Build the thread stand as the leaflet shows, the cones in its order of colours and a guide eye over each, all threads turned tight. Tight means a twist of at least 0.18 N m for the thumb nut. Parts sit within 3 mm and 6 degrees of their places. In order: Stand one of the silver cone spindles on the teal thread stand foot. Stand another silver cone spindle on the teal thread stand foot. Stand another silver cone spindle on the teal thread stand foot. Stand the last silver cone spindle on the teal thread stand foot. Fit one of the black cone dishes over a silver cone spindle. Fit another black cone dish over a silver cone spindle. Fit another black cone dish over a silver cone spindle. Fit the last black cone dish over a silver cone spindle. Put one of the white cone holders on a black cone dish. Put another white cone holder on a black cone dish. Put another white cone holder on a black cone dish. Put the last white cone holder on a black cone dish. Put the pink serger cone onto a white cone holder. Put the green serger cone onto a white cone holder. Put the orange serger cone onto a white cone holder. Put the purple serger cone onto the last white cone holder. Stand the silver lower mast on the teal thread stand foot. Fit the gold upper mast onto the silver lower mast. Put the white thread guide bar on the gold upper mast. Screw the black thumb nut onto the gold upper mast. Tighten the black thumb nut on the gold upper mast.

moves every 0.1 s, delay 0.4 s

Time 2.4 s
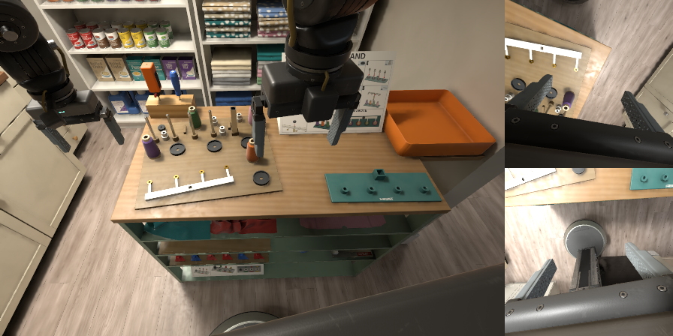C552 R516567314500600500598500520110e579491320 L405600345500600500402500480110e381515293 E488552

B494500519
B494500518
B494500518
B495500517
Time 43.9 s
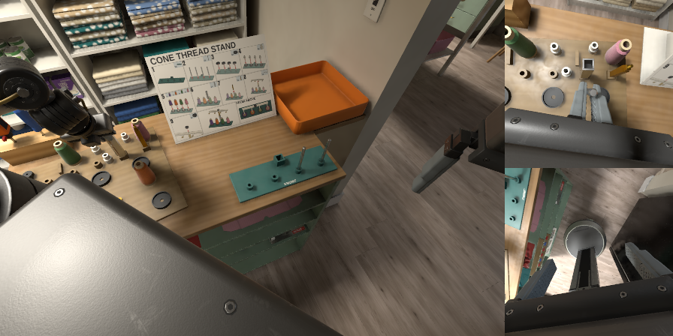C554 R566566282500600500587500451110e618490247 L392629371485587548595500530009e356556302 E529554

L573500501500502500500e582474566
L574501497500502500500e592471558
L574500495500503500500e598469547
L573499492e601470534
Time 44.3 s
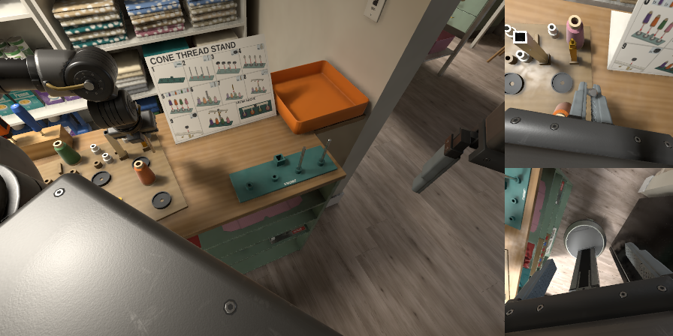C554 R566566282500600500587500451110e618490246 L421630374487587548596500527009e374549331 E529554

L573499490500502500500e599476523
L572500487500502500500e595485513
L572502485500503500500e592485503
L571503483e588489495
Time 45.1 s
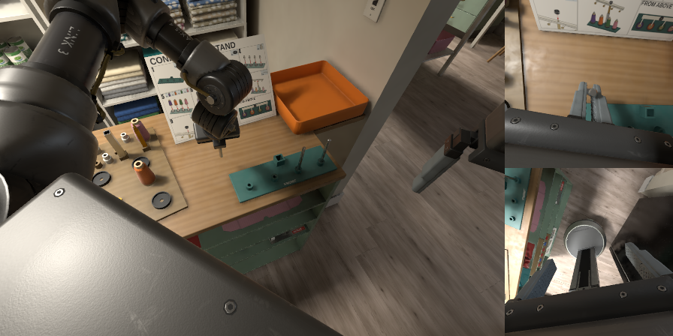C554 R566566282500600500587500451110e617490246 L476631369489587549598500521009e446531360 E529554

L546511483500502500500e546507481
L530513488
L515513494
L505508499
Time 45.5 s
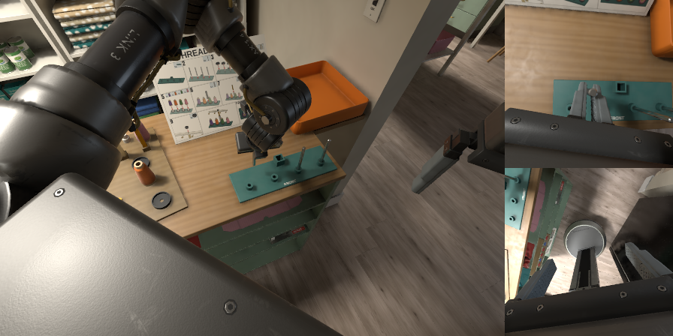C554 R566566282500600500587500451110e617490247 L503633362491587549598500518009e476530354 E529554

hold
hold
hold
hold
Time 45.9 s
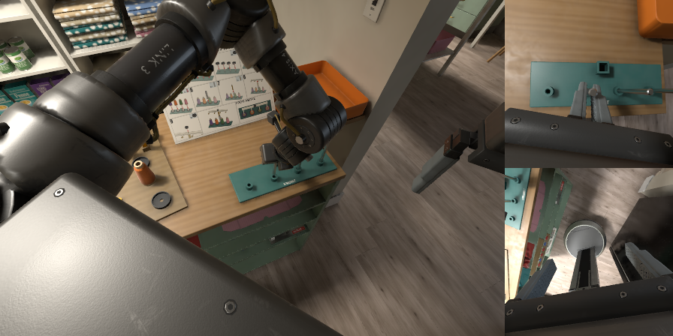C554 R566566282500600500587500451110e617490247 L516637357492587549599500517009e490533349 E529554

L500501500
L500504500
L500506500
L500506500
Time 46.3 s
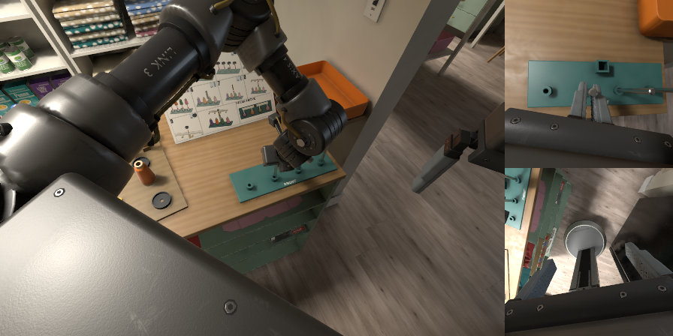C554 R566566282500600500587500451110e618490246 L516638357492587549599500517009e490534348 E529554

L500506499
L500506499
L500506500
L500506500
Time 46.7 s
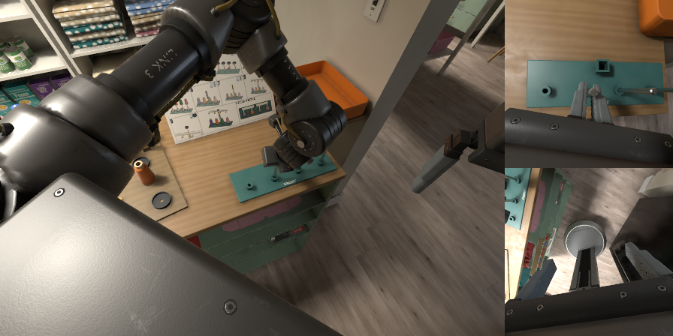C554 R566566282500600500587500451110e618490246 L517640357492587549599500517009e491535348 E529554

L500506500
L500506500
L500505500
hold
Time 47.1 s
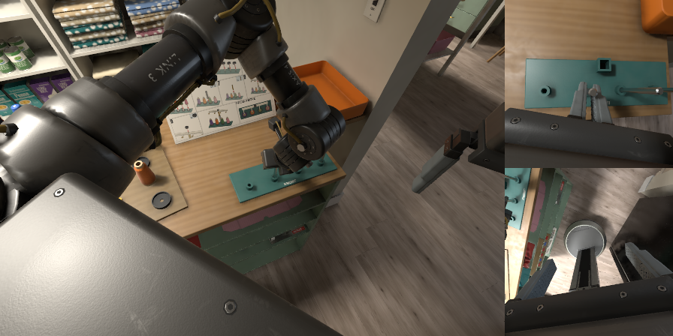C554 R566566282500600500587500451110e618490247 L516642357492586550599500517009e491537348 E529554

hold
hold
L500500499500500500513
hold
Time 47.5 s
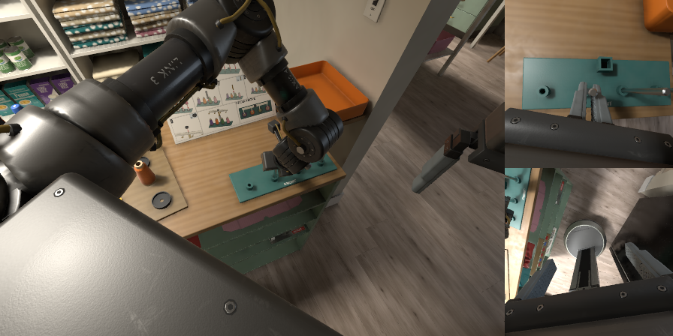C554 R566566282500600500587500451110e618490247 L516644357492587549599500517009e491539349 E529554

hold
L500500500
L500494500
L500482500
L499468501
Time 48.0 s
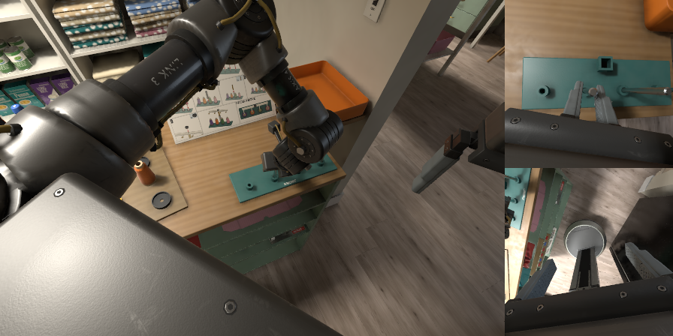C554 R566566282500600500587500451110e618490247 L516644357492587549599500517022e491540349 E529554

L498456501
L494453503e484460499
L486456507e475460502
L473466514499499500506e463468507
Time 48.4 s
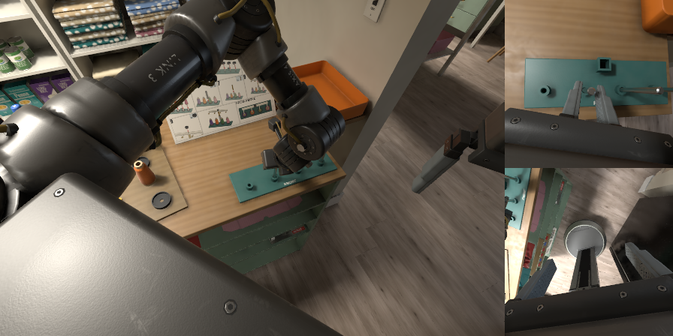C554 R566566282500600500587500451110e617490246 L517642357492587549599500517022e491538348 E529554

L460476520e452477512
L447484526498498500500e439485516
L439492528e429493517
L434498528498498499500e422499514
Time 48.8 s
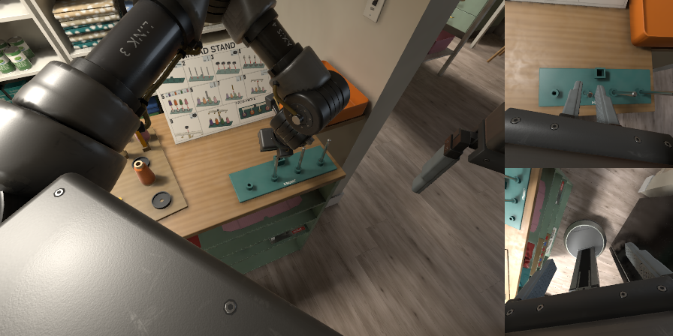C554 R566566282500600500587500451110e617490247 L513623359492587549599500516022e484523349 E529554

L431502525498498499500e418504509
L429502524e413508503
L429503520499498500500
L429504518499497500500e409523490
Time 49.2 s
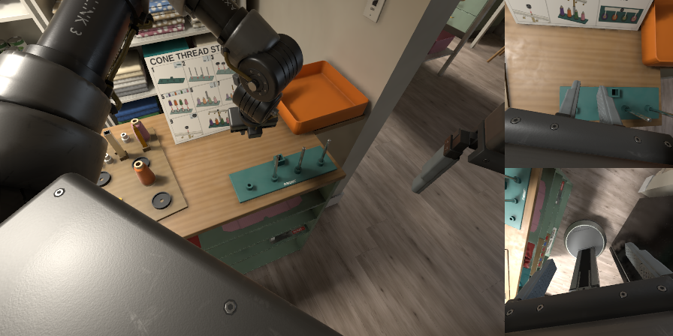C554 R566566282500600500587500451110e618490246 L493618368491588547598500518028e462516354 E529554

L428504515498497500500e409526481
L427504513498498500500e408529471
L427503510498498499500e414533462
L427503506499498499500
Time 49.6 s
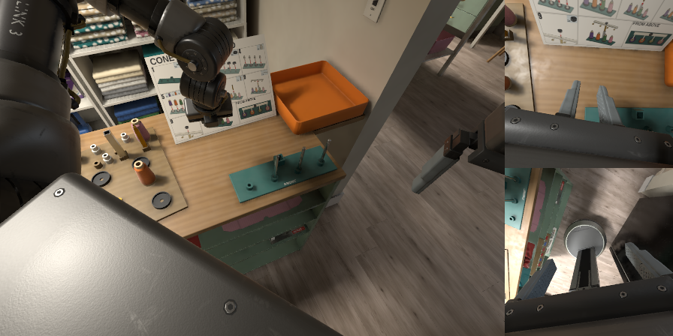C554 R566567282500600500587500451110e618490246 L469619376491589546598499520028e430519356 E529554

L426503502499498500500
L426503499499498500500
L427504496498497500500
L428505493e455543443
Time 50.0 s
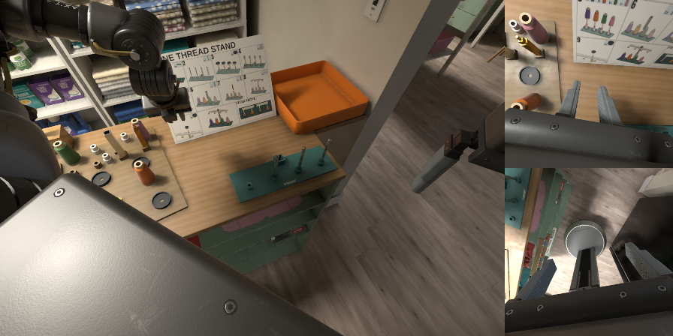C554 R566566282500600500587500451110e618490246 L438620382491590542597499524028e395530346 E529554

L428505489499498500500e464534443
L427504486499497500500e470519444
L426503482498497501500e475504447
L429502480499498500500e480494449
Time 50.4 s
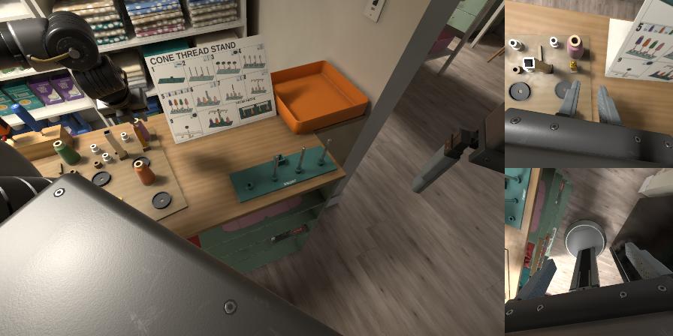C554 R566566282500600500587500451110e618490246 L409622381490591540596498527028e369546325 E529554

L429502477499498500500e484492451
L431503475499498500500e487496453
L432504472499498500500e491501458
L434505469499498500500e493503460
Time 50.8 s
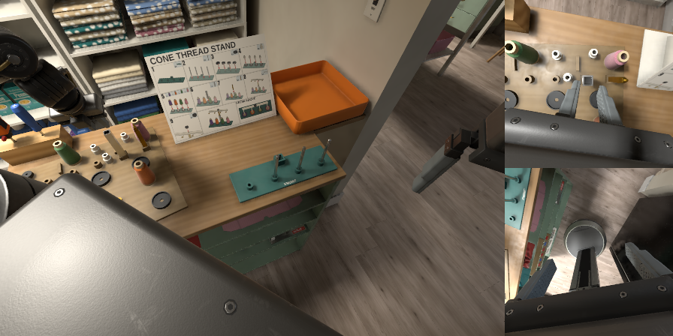C554 R566566282500600500587500451110e618490246 L382623376490592537595499530028e357555303 E529554

L433505466499497500500e495502463
L437505464498497500500e497501466
L439505462
L444506463499498501500
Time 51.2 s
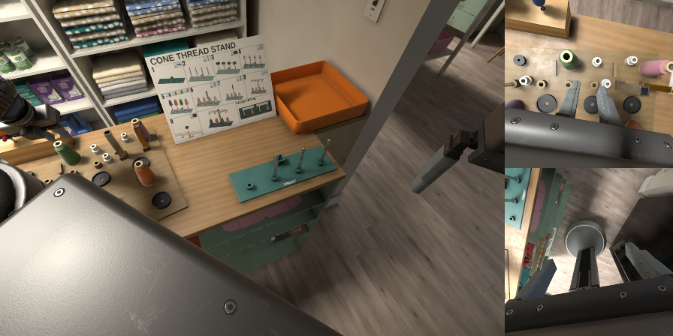C554 R566567282500600500587500451110e618490247 L355625366489593535595499532028e351554285 E529554

L452505468499498501500
L464505475
L475505483e500502493
L486504490
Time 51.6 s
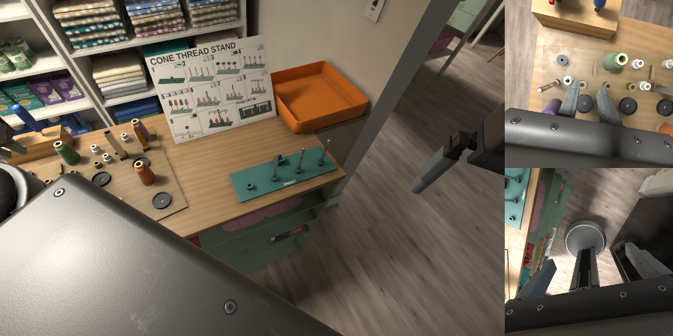C554 R566567282500600500587500451110e618490247 L333627354489594533594499535028e349554271 E529554

hold
hold
hold
hold
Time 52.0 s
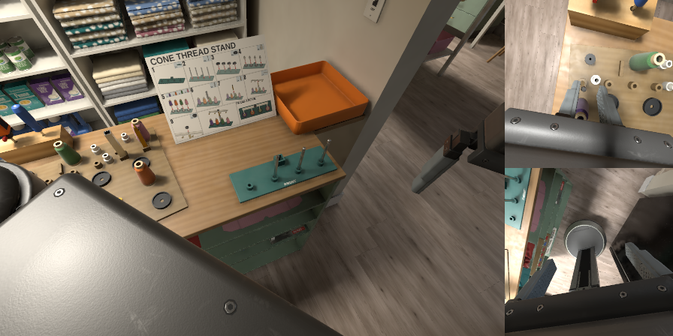C554 R566567282500600500587500451110e618490247 L317629343488594532593500536028e349553266 E529554

hold
L500511500
L500523500
L500531500
L500531500
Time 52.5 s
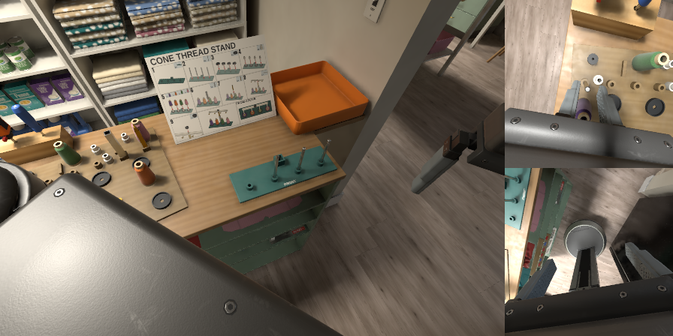C554 R566567282500600500587500451110e618490247 L316630342487594532593500536028e349553265 E529554

L500526500
L501518500
L501509499500500500500
L500503499
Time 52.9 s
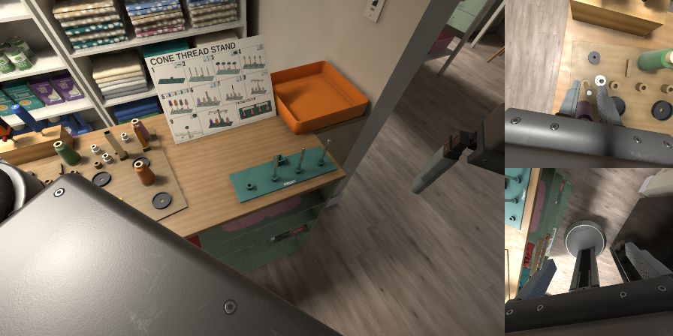C554 R566567282500600500587500451110e618490247 L316637342487594532593500536028e349556266 E529554

hold
L500500500500500500472
hold
hold
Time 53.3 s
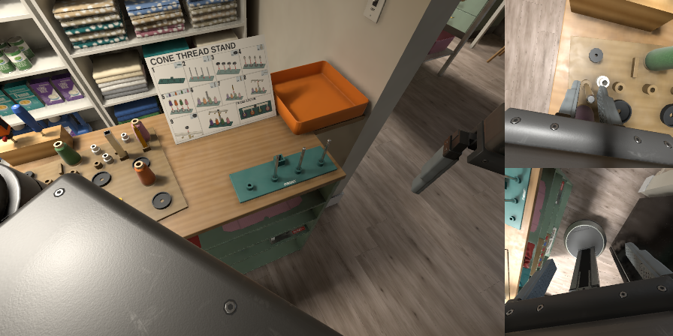C554 R566567282500600500587500451110e618490247 L316645342487594532593500536028e350560267 E529554

hold
hold
hold
hold
hold
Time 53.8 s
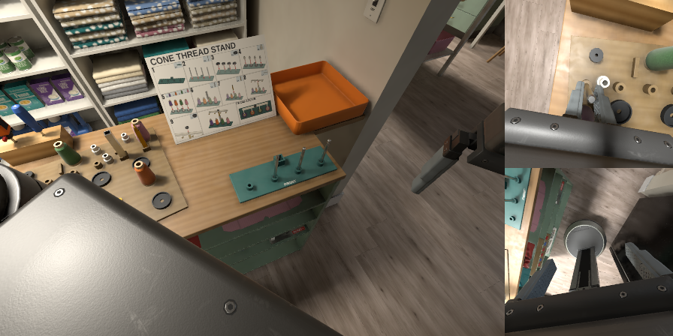C554 R566567282500600500587500451110e618490247 L316645342487594532593500536010e350560267 E529554

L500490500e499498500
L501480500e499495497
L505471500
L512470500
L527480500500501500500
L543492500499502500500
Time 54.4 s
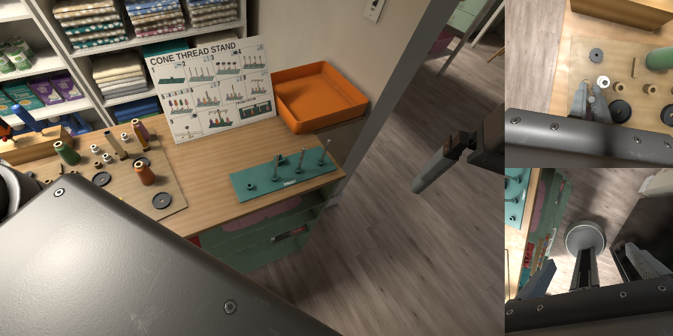C554 R566567282500600500587500451110e618490247 L316645342487594532593500536009e350560267 E529554

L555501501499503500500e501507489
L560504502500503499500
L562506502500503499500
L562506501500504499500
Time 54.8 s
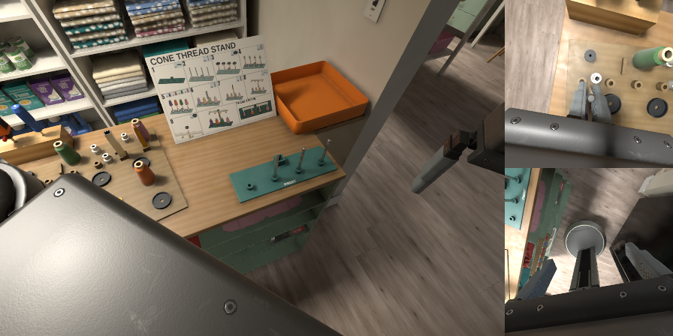C554 R566567282500600500587500451110e618490247 L321634342487594532593500536010e349556264 E529554

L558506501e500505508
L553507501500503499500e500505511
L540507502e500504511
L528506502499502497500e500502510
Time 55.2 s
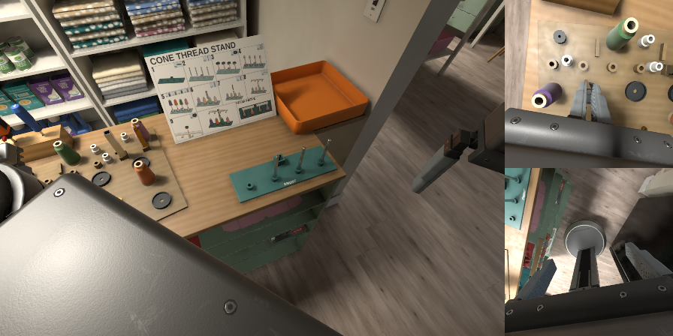C554 R566566282500600500587500451110e618490246 L343635343488594532594500533009e350558261 E529554

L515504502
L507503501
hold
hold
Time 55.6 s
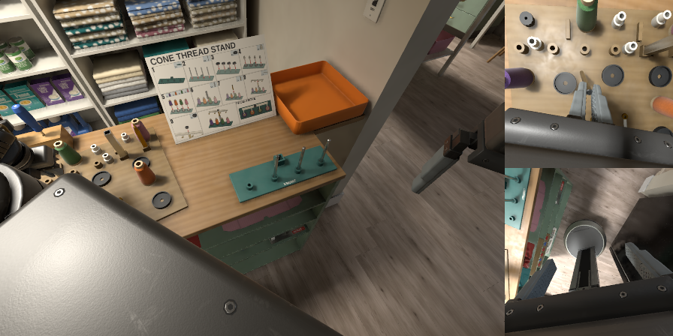C554 R566566282500600500587500451110e617490247 L360636343487594533595502530010e349558265 E529554

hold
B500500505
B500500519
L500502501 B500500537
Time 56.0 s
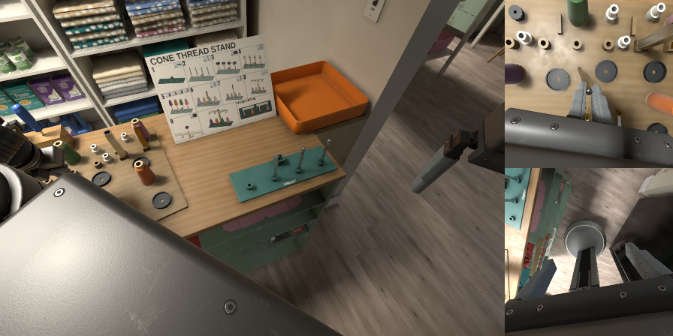C554 R566566282500600500587500451110e618490247 L365636343488594532596502529010e350558267 E529554

R498500501 B500500546
L496501499 B500500543
B500500529
L500500499
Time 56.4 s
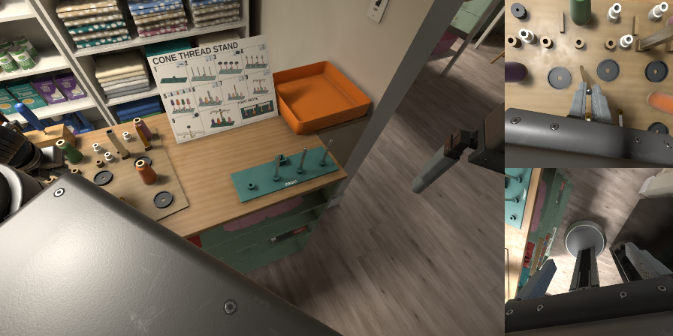C554 R566566282500600500587500451110e617490247 L365636343489594532596502529009e349558267 E529554

R503500499 L503499501
L503499501
hold
hold
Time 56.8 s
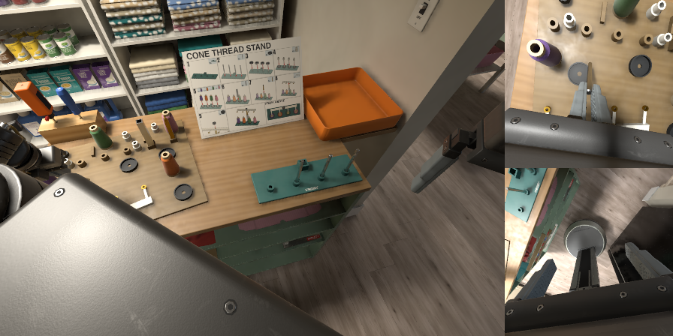C554 R566566282500600500587500451110e618490247 L366637343491594533596499529009e350559265 E529554

hold
R500500499
hold
hold
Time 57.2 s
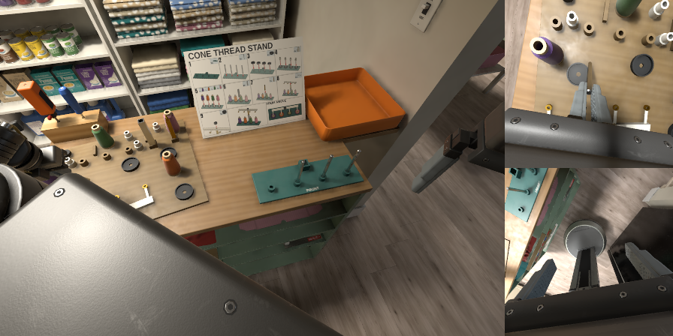C554 R566566282500600500587500451110e617490247 L365637343490594532596500529009e349559266 E529554

hold
hold
L505493505
L513486512500501500500e499487518
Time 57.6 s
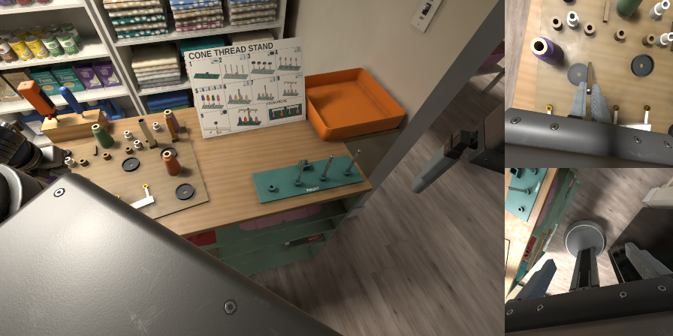C554 R566566282500600500587500451110e618490247 L366637343490594532596500529009e350559266 E529554

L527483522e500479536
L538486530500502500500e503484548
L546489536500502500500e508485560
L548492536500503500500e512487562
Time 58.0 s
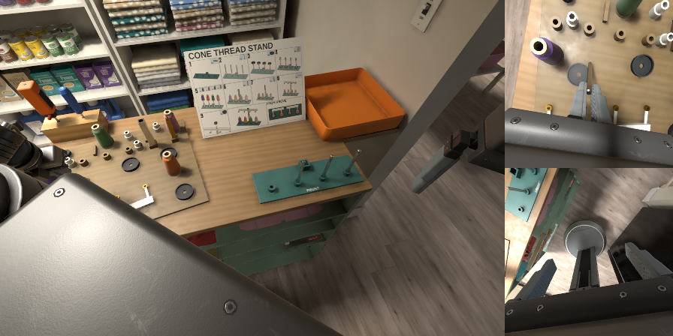C554 R566566282500600500587500451110e618490247 L366636344490594532596500529009e350558267 E529554

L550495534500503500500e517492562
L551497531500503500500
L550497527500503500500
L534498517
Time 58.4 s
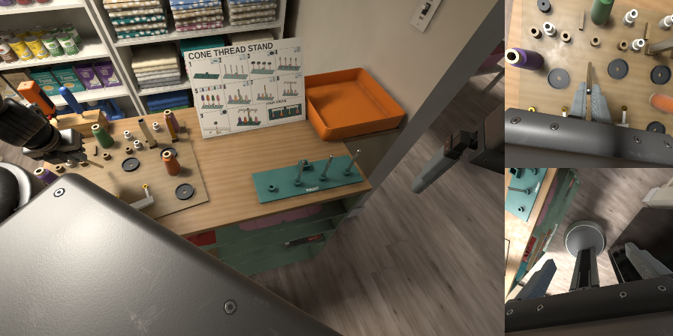C554 R566567282500600500587500451110e618490247 L378631354491594532596500527009e351552284 E529554

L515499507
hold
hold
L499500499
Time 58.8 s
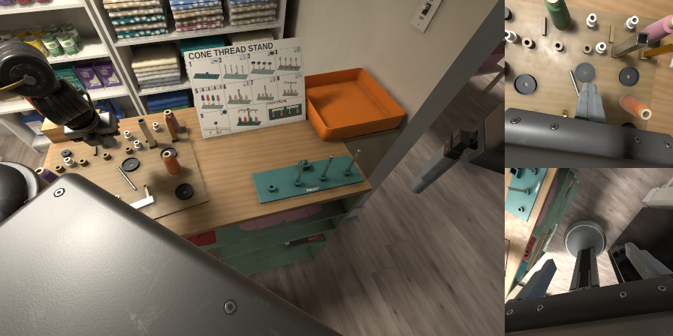C554 R566566282500600500587500451110e618490247 L398629366492594533597500523000e358550307 E529554

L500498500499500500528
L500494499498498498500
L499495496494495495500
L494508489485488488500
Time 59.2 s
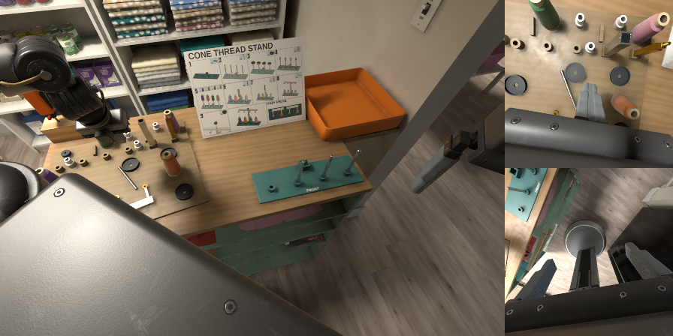C554 R566567282500600500587500451110e618490247 L402629368492594533597500522000e360550311 E529554

L490524484476482483500
L488536480469477480500
L488541480466475481500
L489541481466476484500
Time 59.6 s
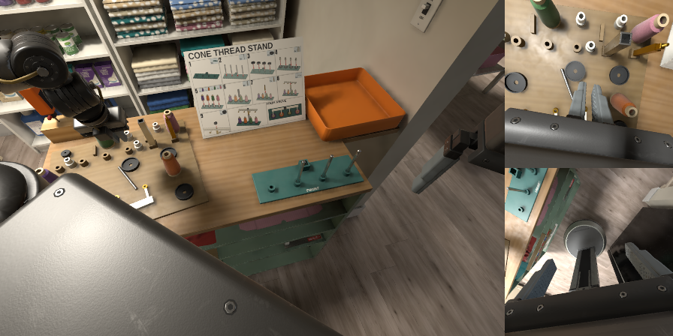C554 R566567282500600500587500451110e617490246 L401628367494595529597498525018e359550310 E529554

L491537484471481488500
L494528489481488493500
L497518494491494497500
L499508497
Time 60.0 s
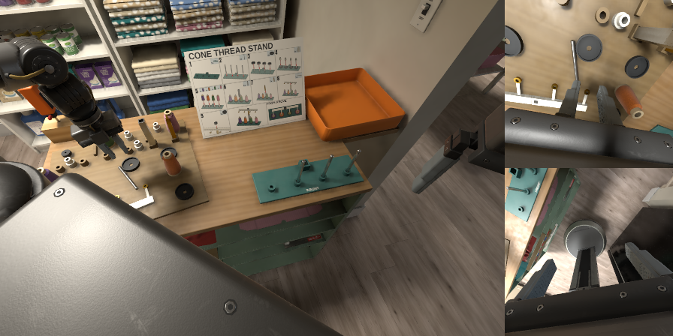C554 R566566282500600500587500451110e618490247 L397640361515599494584491553028e362551314 E529554

hold
L500500500500500500500
hold
hold
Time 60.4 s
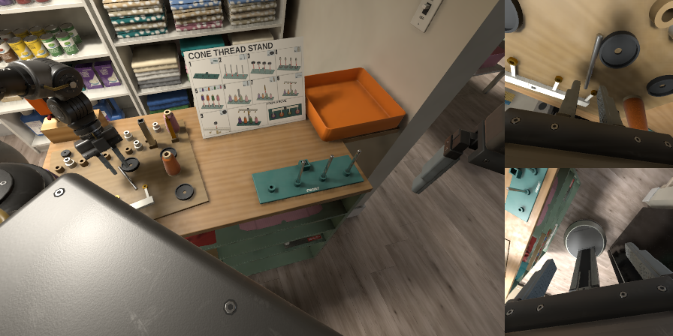C554 R566567282500600500587500451110e618490246 L395651356529591471572499569028e369555324 E529554

L500507500
L500515500500499500500
L500521500
L500521500
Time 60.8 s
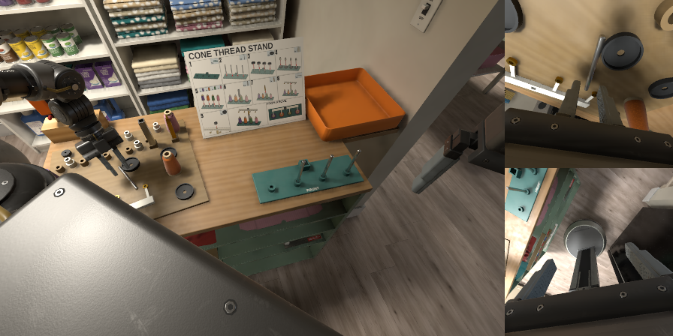C554 R566566282500600500587500451110e618490247 L395652356530591470572500570028e369555325 E529554

L500517500
L500512500
L500506500
hold
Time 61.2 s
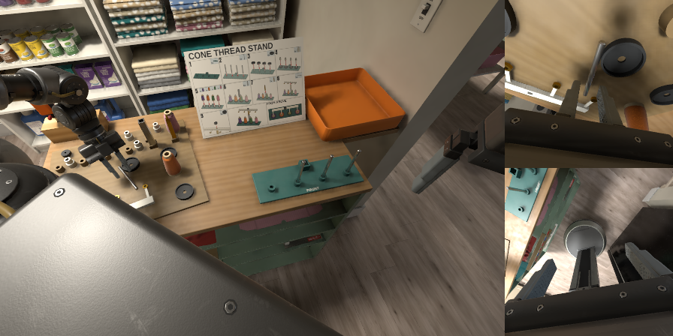C554 R566567282500600500587500451110e618490247 L395657356530591470571500570028e371557327 E529554

hold
L500500500500500500472
hold
hold
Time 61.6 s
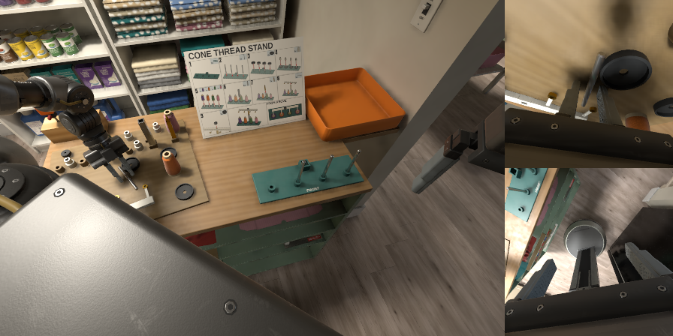C554 R566567282500600500587500451110e618490246 L395662356530590470571500570028e372559328 E529554

hold
hold
hold
hold
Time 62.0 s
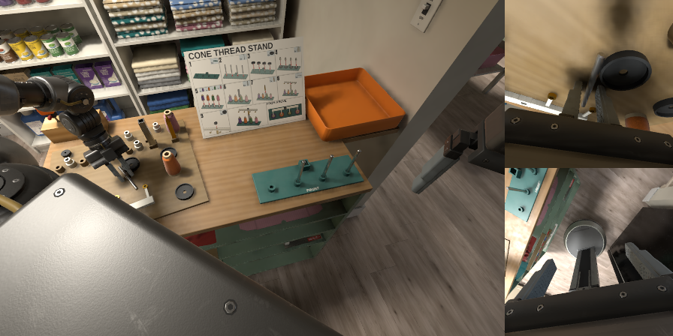C554 R566567282500600500587500451110e618490246 L395662356530590470571500570015e372559328 E529554

hold
L501488499
L503475499501501500500
L510464499504504497500
L519460498506508494500
L530462497509511491500
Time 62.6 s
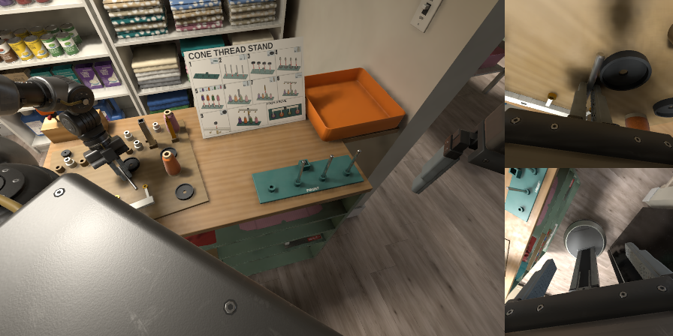C554 R566567282500600500587500451110e618490246 L395662356530590470571500570009e372559328 E529554

L538467497512514489500
L547474496516517487500
L554478496519519485500
L560482495522521484500
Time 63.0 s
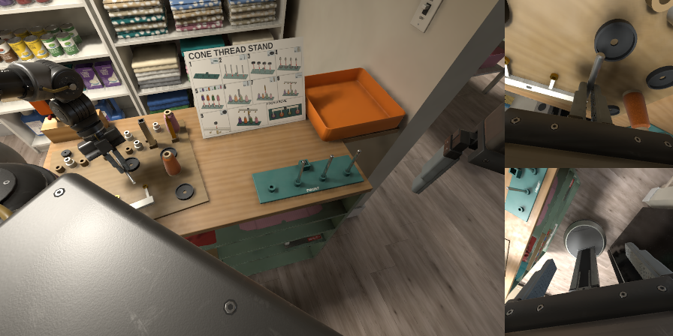C554 R566567282500600500587500451110e618490247 L398651356531591472574495567009e368554323 E529554

L563485495524522485500
L565489494525522486500
L566491494527522486500
L566494494528522487500
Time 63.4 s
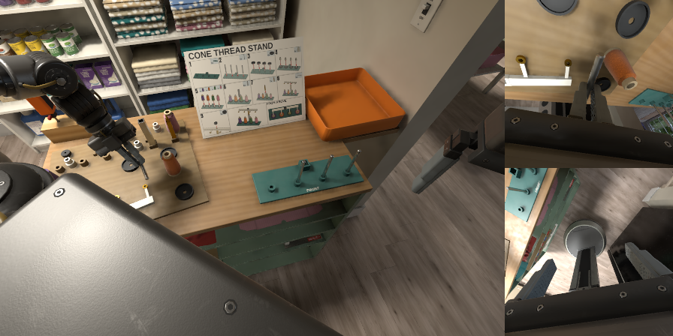C554 R566567282500600500587500451110e618490247 L415640354540590483584471546009e363551315 E529554

L565495494529521488500
L566497495530521489500
L565498494530520491500
L565499494531519492500e523515532
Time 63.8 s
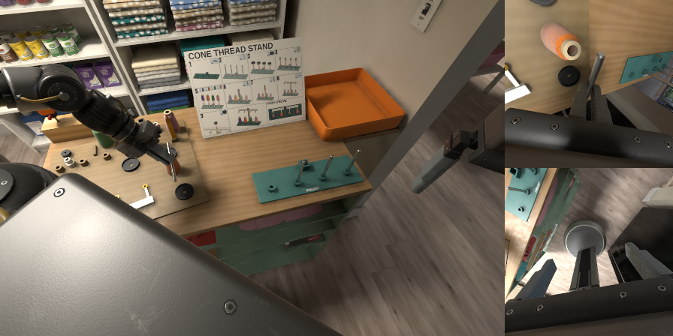C554 R566567282500600500587500451110e618490247 L439635353554584498584447507009e362551314 E529554

L565500494532517493500e529517536
L565500495534516493500
L564502494534516494500
L563505493534514496500
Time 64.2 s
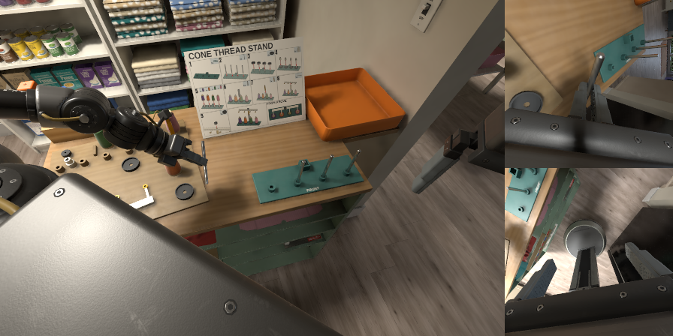C554 R566566282500600500587500451110e618490247 L467634350567573513570443457009e366554321 E529554

L562508493534513497500
L555513494530510498500
L545516495525508498500e543549510
L529518497517505499500e531536504
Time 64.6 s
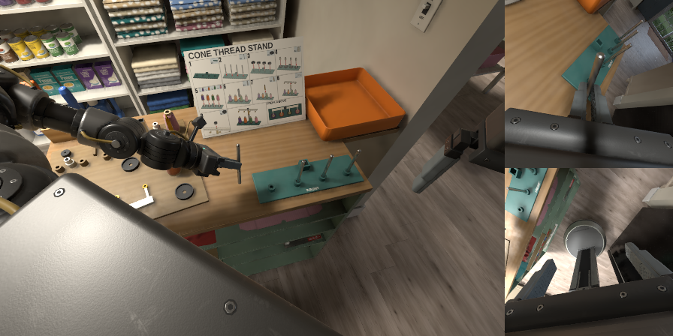C554 R566566282500600500587500451110e618490246 L491633348577558526553465423009e379562335 E529554

L515517498510502499500e519525500
L505512499
hold
hold
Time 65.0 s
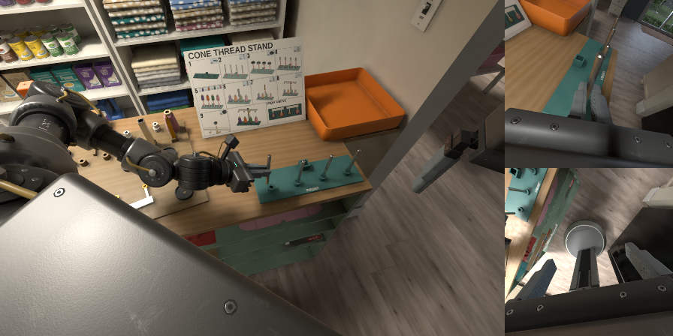C554 R566566282500600500587500451110e617490246 L511638346582545535541495409009e396581343 E529554

hold
L500501500
L500503500
L500505500
